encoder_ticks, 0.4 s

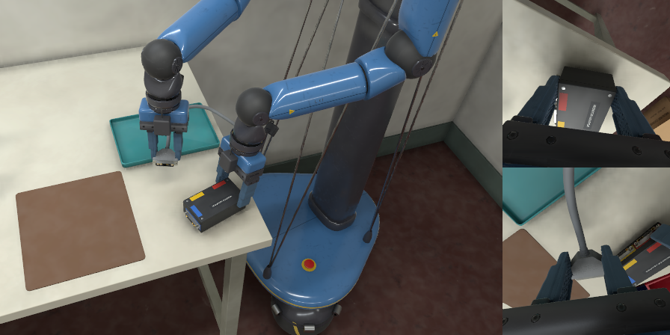R joints -28 18 69 4 -81 -30, 504 26 101, 6 11 -99, -85 53 1, 40. L joints -15 -8 90 -4 -72 22, 403 143 42, 17 2 -98, -10 99 0, 70. Torso joints 845. Camera 805 741 915, -40 -54 -74, -85 52 8
1730,2256,2830,2093,1128,1701,40,1877,1955,3071,2007,1226,2294,70,845

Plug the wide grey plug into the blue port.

1736,2256,2829,2101,1123,1625,26,1898,1957,3079,2028,1219,2168,55,845
